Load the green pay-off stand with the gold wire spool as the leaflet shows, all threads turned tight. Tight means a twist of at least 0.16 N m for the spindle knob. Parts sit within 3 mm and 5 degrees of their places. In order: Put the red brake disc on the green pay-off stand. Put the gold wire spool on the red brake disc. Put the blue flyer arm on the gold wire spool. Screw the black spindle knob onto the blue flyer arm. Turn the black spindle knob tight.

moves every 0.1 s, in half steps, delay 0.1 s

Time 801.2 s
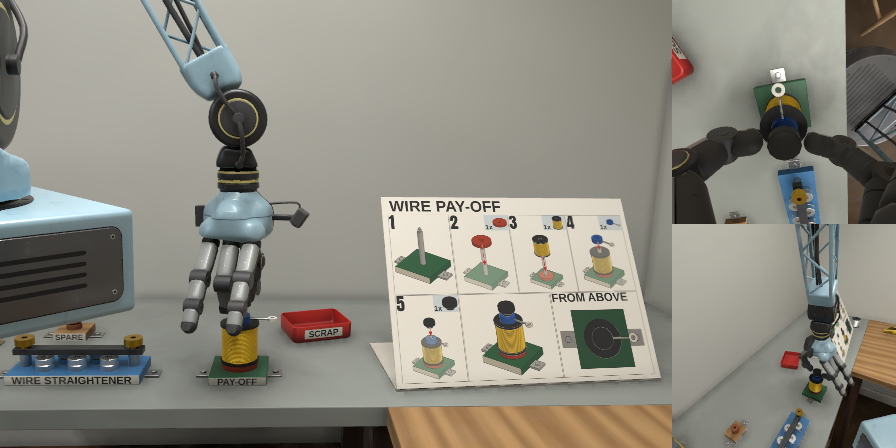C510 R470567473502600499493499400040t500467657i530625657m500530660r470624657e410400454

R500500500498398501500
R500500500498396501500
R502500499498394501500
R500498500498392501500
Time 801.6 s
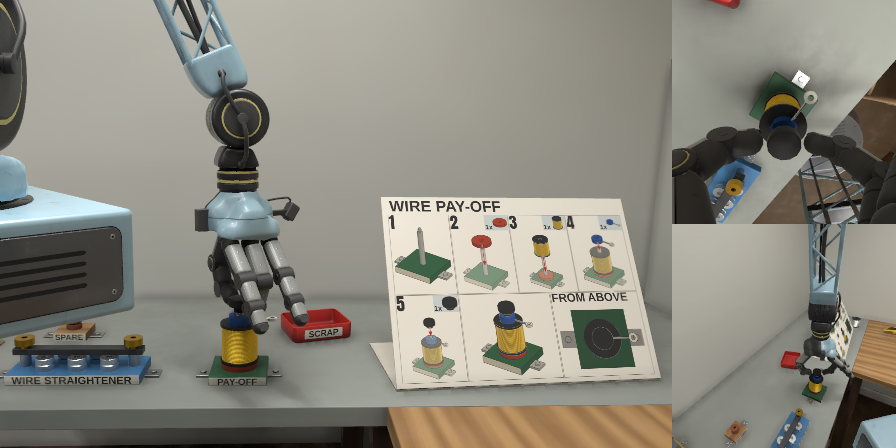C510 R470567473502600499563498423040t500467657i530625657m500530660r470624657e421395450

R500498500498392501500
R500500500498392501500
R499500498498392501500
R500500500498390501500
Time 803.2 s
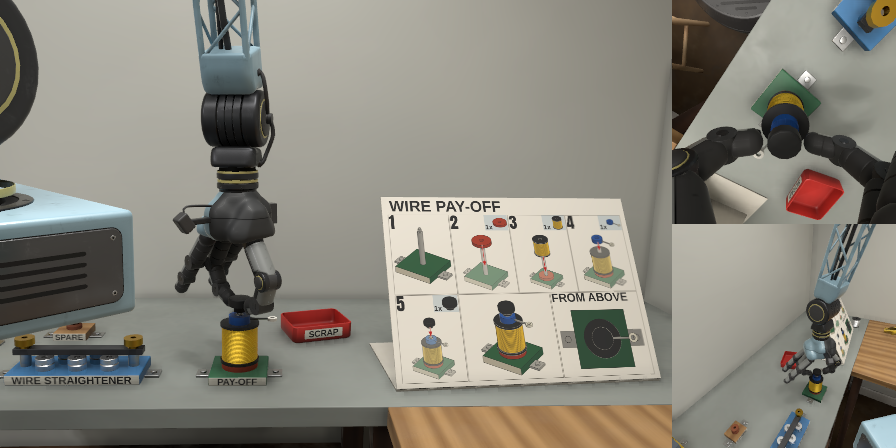C510 R470567473502600499427502569040t500467657i530625657m500530660r470624657e459389434

R500500500498390501500
R499500498498390501500e544506483
R499500498498392501500
R500500500498392501500t500501500
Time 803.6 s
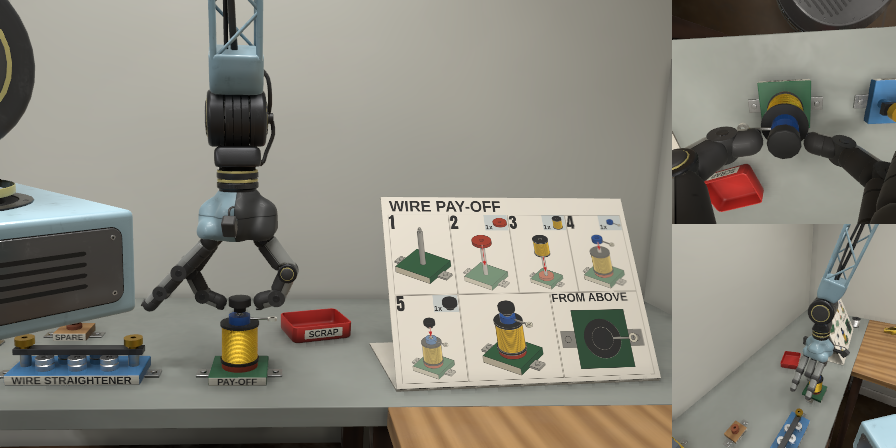C510 R470567473502600500400502494040t500467657i530625657m500530660r470624657e469390430

R501500502498392501500t500505500m500496500
R502500499498396501500m500495500
R500500500498424501500t500505500m500495500
R500500500500464500500m500495500
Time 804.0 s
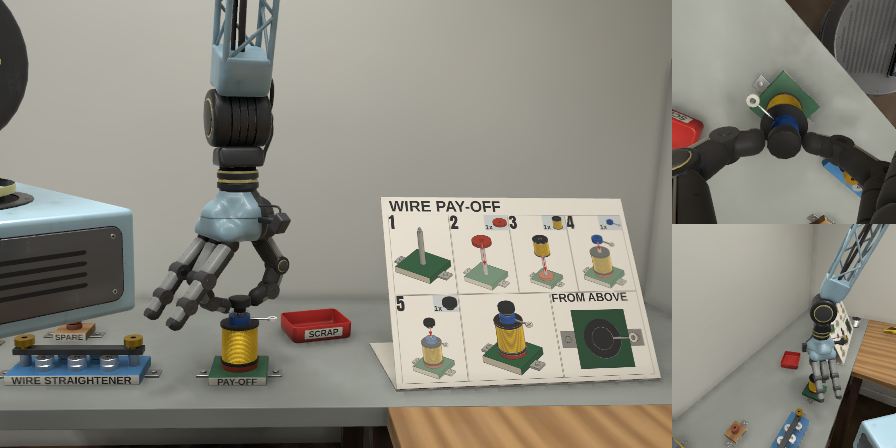C510 R470567473502600499435501424034t500470657i530625657m500527660r470624657e480393426

Rt500503501m500499500
Rt500498500m500499499
Rt500504497i500497502m500489495r500496503
R500500500500528500500t500511494i500494505m500479489r500493506
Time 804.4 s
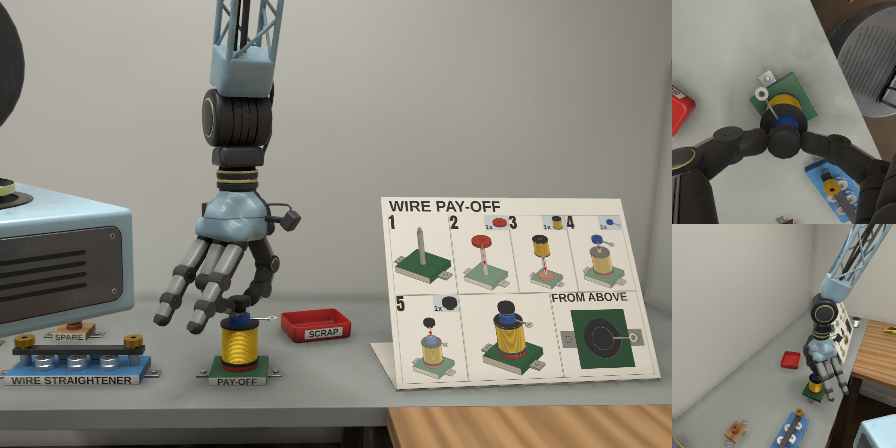C510 R470567473502600500448501414031t500472658i530625657m500526660r470624657e482394425

R500500500500570500500t500515492i500493506m500474486r500492506
R500498500502600499500t500514493i500492506m500476487r500492506
R501498502502606499500t500515493i500492506m500475487r500492506
R501498502502606499500i500492506r500492505
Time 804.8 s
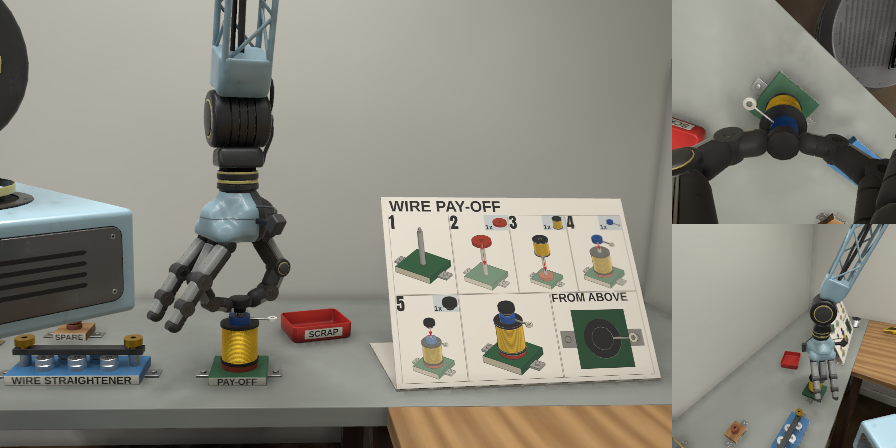C510 R470567473502600499417501444027t500473657i530618663m500523659r470616663e476392427

R501498502502606499500i500492505r500492505e448490519
R500498500502606499500i500492505r500492505
R502498499502606499500i500492505m500476488r500492504
R502498499502606499500t500514493i500492505r500493504
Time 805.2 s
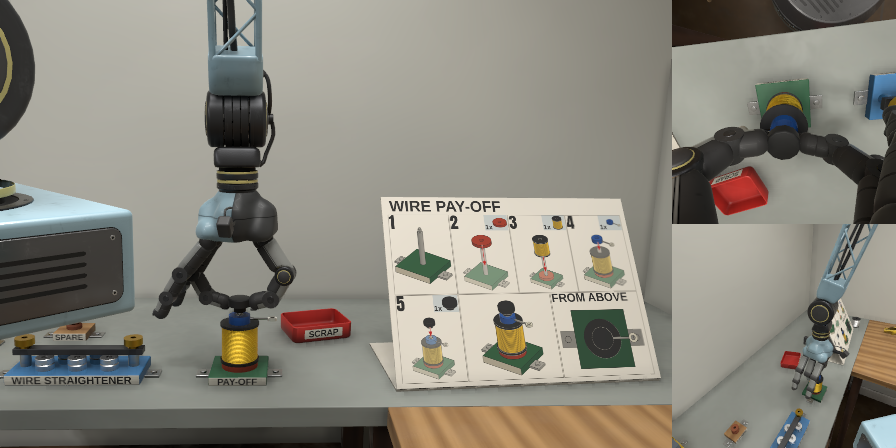C510 R470567473502600499402502519027t500474657i530607670m500523659r470607670e466390431

R502498499502604499500t500513494i500492504m500477489r500493504
R502498499502604499500i500495502
R502498499502606499500i500497501m500478489r500494503
R502498499502606499500t500512494i500496501
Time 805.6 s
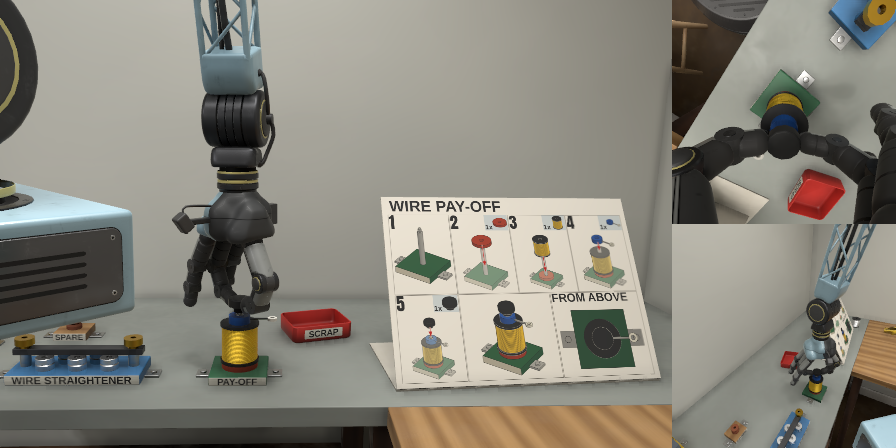C510 R470567473502600500444501583027t500474657i530598675m500524660r470599674e458389435

R502498499502604499500
R502498499502604499500m500479490
R502498499500604500500
R502498499500606500500t500511495e455504519
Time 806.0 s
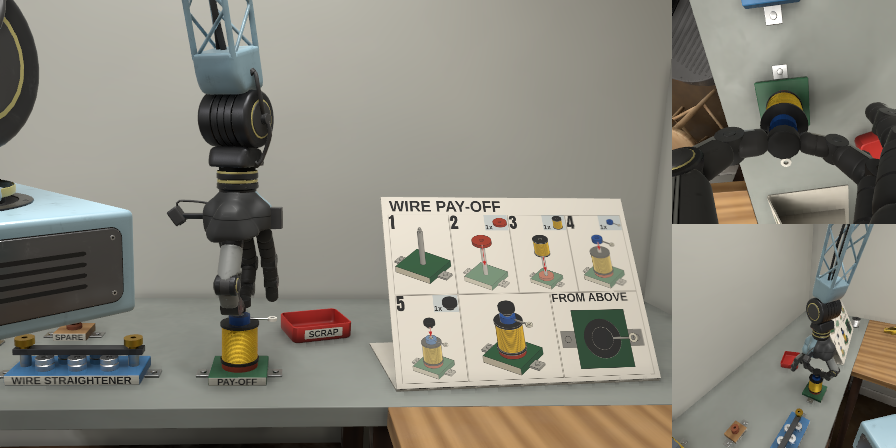C510 R470567473502600500519500598027t500474657i530594676m500524660r470595676e450389438

R502498499502606499500
R500498500502604499500
R502500499502604499500
R502500499502604499500m500481491
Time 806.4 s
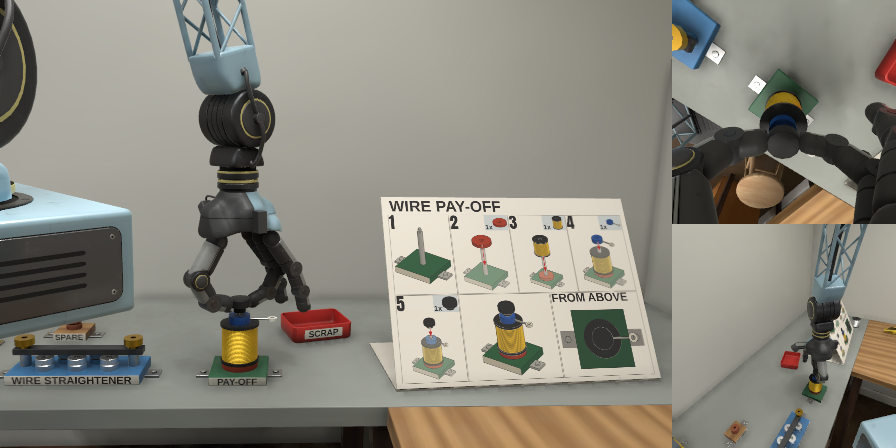C510 R470567473502600499583499555027t500473657i530594676m500523660r470595676e441390442

R499498498502604499500
R500498500502606499500t500511495
R500500500502606499500
R500500500502604499500m500482491e442516521
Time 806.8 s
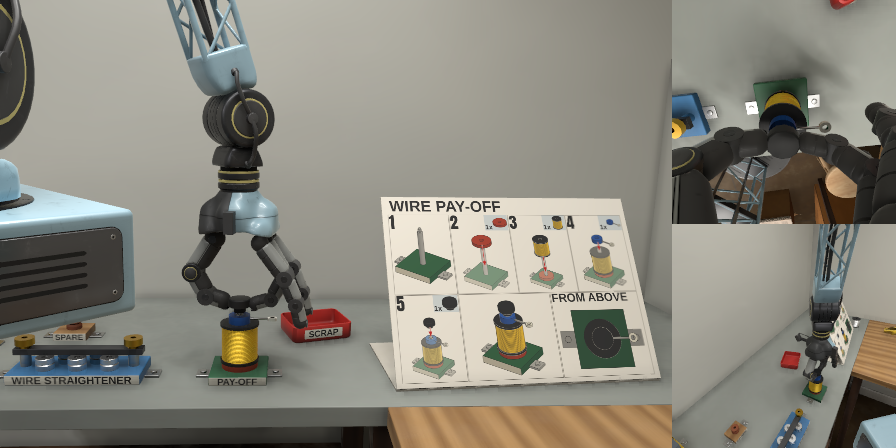C510 R470567473501600499598499480027t500473657i530594676m500523660r470595676e431392446

R500498500502604499500
R500498500502604499500
R500500500502602499500
R500498500502598499500
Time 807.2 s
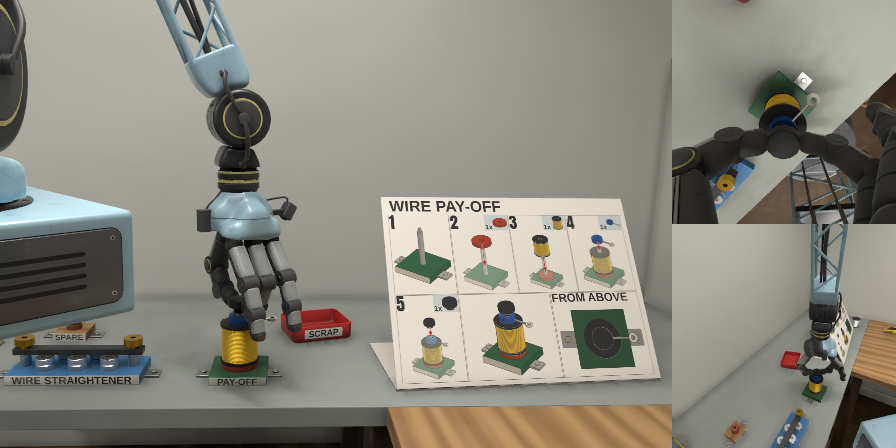C510 R470567473501600500555499417027t500473657i530594676m500523660r470595676e420396450

R500498500502596499500
R501498502502594499500
R501498502502594499500e444528520
R501498502502586499500t500507497m500487494
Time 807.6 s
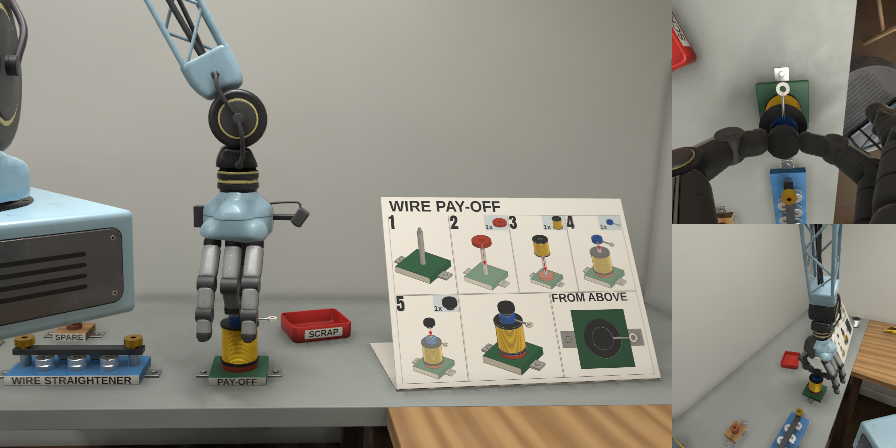C510 R470567473501600500486500401027t500473657i530594676m500523660r470595676e410400453

R501500502500554500500t500502499m500495498
Rt500499500m500499500
Rm500499500
R502500499t500499500m500499500
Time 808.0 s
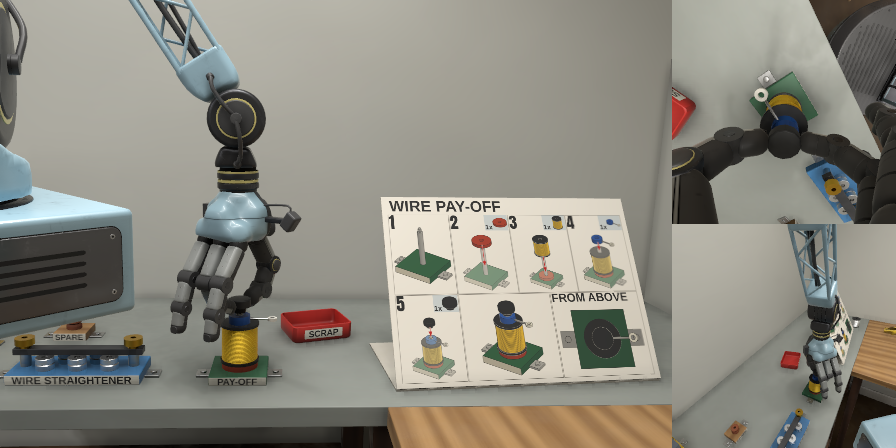C510 R470567473501600500447500415029t500473658i530594676m500525661r470595676e403404456

Rt500499500m500500499
Rt500496499i500504498m500502499r500504498
Rt500493500i500512494m500505499r500512494
Rt500495500i500516491m500505499r500517491
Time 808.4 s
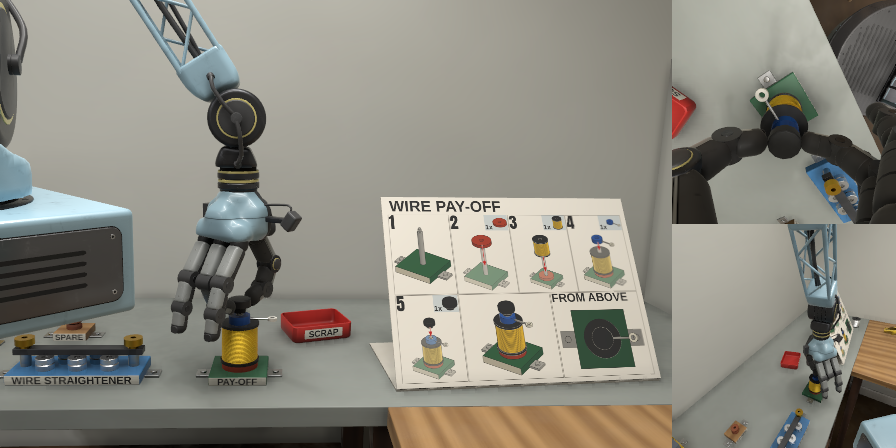C510 R470567473501600500448500415034t500470657i530596675m500527660r470596675e403404456

Rt500498501i500520488m500503500r500516490
Rr500515490
Ri500510493m500499500r500513491
Rt500501500i500508494r500509493
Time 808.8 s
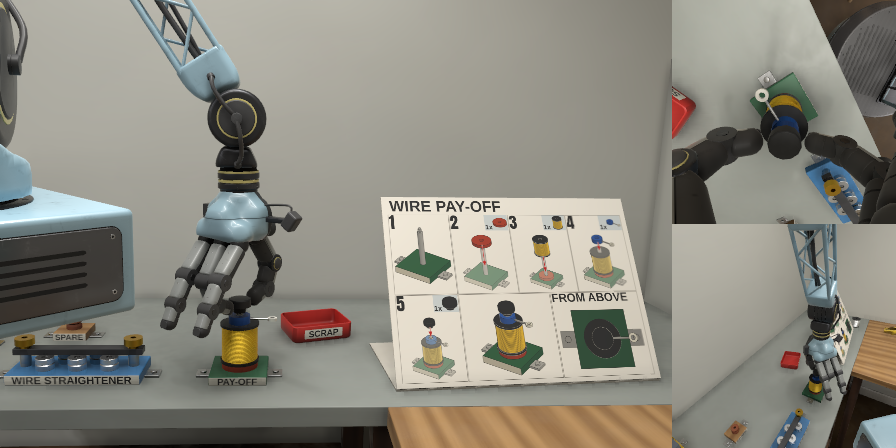C510 R470567473501600499448500415041t500467658i530617663m500531660r470617663e403404456

Ri500507495r500505495
Rr500503497
R500500500500498500500
R500500500500486500500
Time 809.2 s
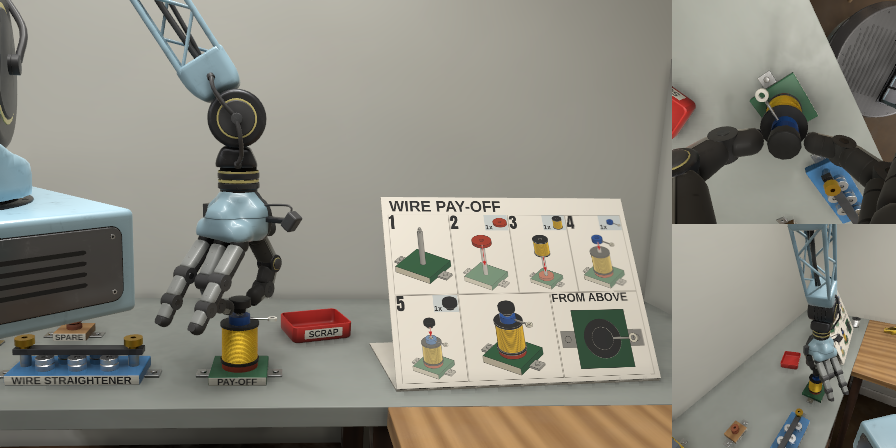C510 R470567473501600499448500415040t500468658i530624657m500530660r470624657e403404456

R500500500500468500500
R500500500500440500500
R500500500498418501500
R500500500498410501500
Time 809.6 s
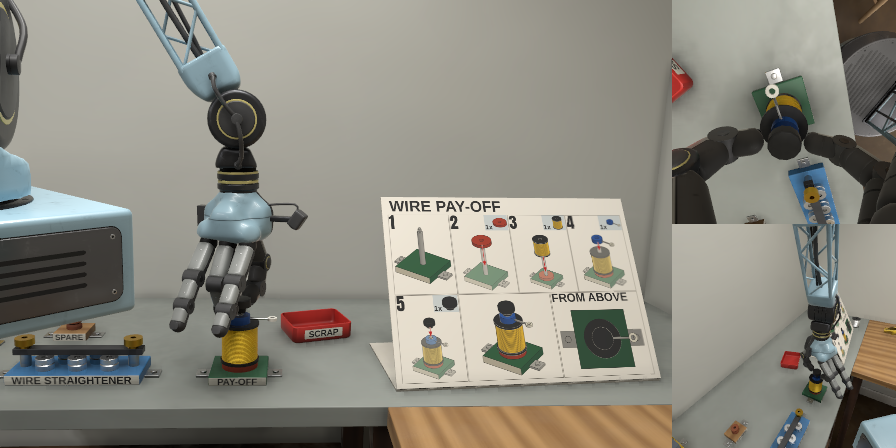C510 R470567473502600500478500402040t500468658i530624657m500530660r470625657e407402455

R500500500497406499500e540480484
R499500498497404499500
R499500498498400501500
R500498500499396503500
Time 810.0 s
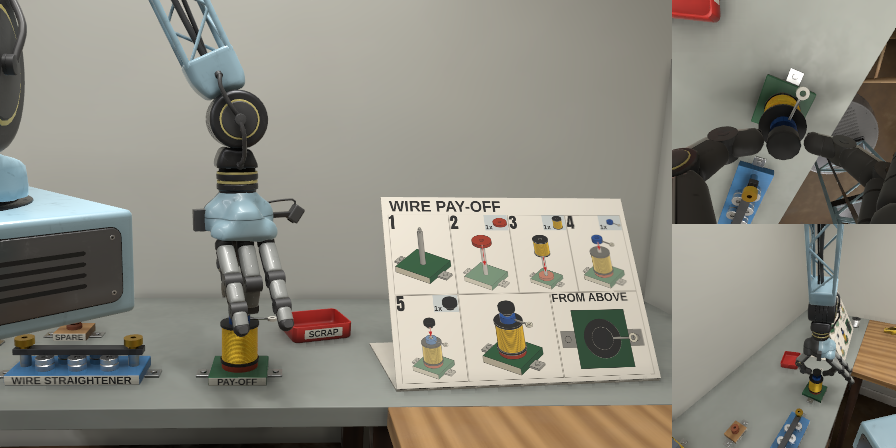C510 R470567473502600499547498412040t500468658i530624657m500530660r470625657e416397451

R502498499498394501500
R500500500498392501500e546486482
R500500500498390501500
R500500500498390501500
